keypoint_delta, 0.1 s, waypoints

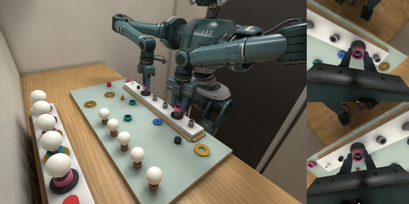R -19 367 761, 0 100 0, 38 0 -93, 34. L 125 366 570, 0 100 0, 79 0 -61, 35. Base. Camera 1287, 3 52 85, 100 -5 0

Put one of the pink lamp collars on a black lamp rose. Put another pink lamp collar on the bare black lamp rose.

R499504500515501468489501532 L501505499472500521527500479 B499500500
